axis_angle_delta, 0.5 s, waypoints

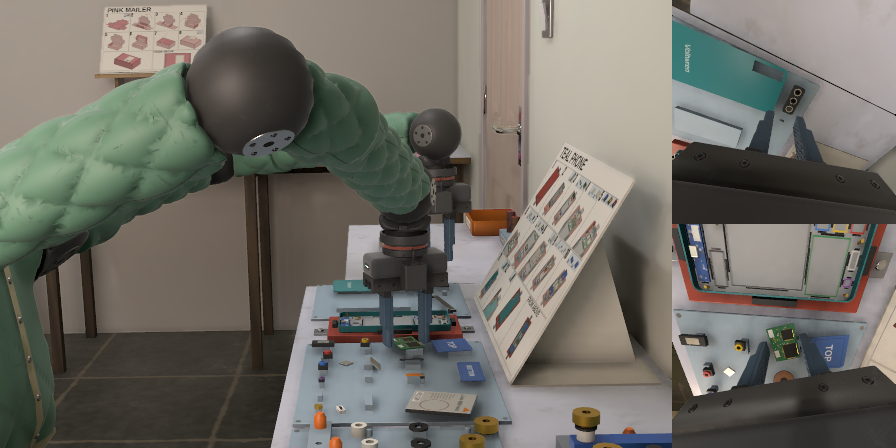R 637 271 845, 0 0 -100, 88 48 0, 42. L 640 605 890, 2 -4 -100, 92 38 0, 28. Camera 857 -1072 1269, -23 96 -19, 97 23 -3

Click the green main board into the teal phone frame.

right position: 0.0 0.0 0.2; gripper: 3.2
left position: 0.0 0.0 0.0
